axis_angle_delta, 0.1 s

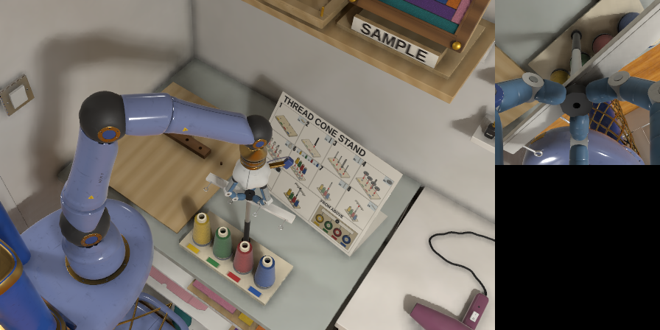R 378 -239 264, -1 0 -100, -93 -36 1, 22, tips 0 -20 131, 17 7 132, -16 11 132. Base. Camera -275 -647 1439, 50 32 -80, 59 -81 4

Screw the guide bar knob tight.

position: 0.0 0.0 0.1; rotation: -0.04 -0.06 -1.00 4.2; gripper: 0.8; thumb: 0.0 0.9 -0.5; index: -1.8 -0.3 -1.1; middle: 1.1 -1.4 -1.1
base: 0.0 0.0 0.0
